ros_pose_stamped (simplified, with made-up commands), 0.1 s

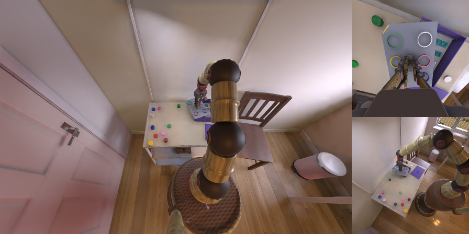R 601 -284 135, 0 0 -100, -1 -100 0, 10. Base. Camera 45 160 951, 52 -22 -83, -38 -92 0
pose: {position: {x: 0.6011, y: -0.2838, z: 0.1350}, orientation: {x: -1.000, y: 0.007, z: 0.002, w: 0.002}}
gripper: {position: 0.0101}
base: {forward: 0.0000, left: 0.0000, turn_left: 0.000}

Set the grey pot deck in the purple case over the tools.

pose: {position: {x: 0.5973, y: -0.3120, z: 0.1361}, orientation: {x: -0.996, y: 0.085, z: 0.002, w: 0.002}}
gripper: {position: 0.0003}
base: {forward: 0.0002, left: 0.0000, turn_left: 0.000}
